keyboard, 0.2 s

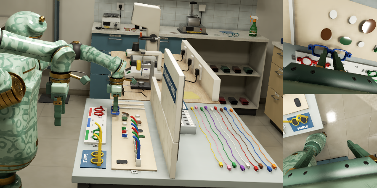R -238 523 1484, 0 100 0, 6 0 -100, 110. L -80 704 2161, 0 100 1, 6 0 -100, 21. Base. Camera 751, 2 28 96, 100 -6 0

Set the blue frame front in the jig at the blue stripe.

L> a27 f1 s40 x8
